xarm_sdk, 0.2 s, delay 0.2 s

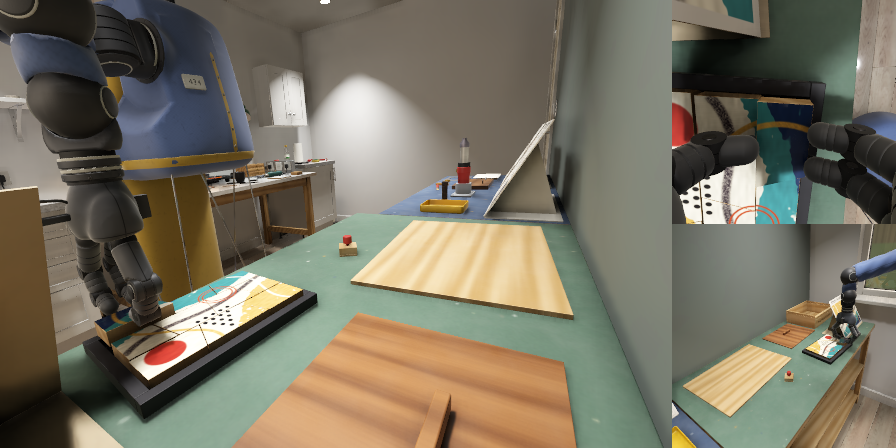R 510 -557 46, 0 1 -100, -98 20 0, 36, tips 0 -31 159, 15 28 160, -15 28 160. Camera 929 -769 242, -43 87 -25, 90 42 -7
arm.set_servo_cartesian([509.6, -556.5, 45.8, 179.7, 0.3, -101.8])
arm.set_gripper_position(203)
arm.move_thumb(0.0, -31.4, 158.8)
arm.move_index(15.2, 27.6, 160.0)
arm.move_middle(-15.2, 27.6, 160.1)

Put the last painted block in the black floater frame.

arm.set_servo_cartesian([511.1, -556.0, 37.7, 179.7, 0.3, -101.8])
arm.set_gripper_position(122)
arm.move_thumb(0.0, -24.3, 155.6)
arm.move_index(15.2, 22.4, 158.1)
arm.move_middle(-15.2, 21.7, 158.0)
